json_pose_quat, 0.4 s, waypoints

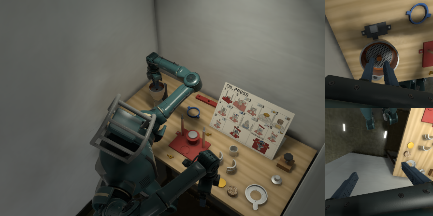R 406 -91 1203, 0 0 -100, 0 100 0, 110. L -46 610 999, 0 1 -100, 68 -73 0, 24. Base. Camera 476 -641 2307, -24 62 -75, 95 30 -6
{"right": {"position": [0.406, -0.091, 1.203], "rotation": [0.000, 0.000, 1.000, 0.000], "gripper": 0.110}, "left": {"position": [-0.046, 0.610, 0.999], "rotation": [0.003, -0.930, -0.367, -0.002], "gripper": 0.024}, "base": [0.000, 0.000, 0.000]}

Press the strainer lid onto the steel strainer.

{"left": {"position": [-0.095, 0.556, 1.008], "rotation": [-0.002, -0.931, -0.366, -0.002], "gripper": 0.046}}
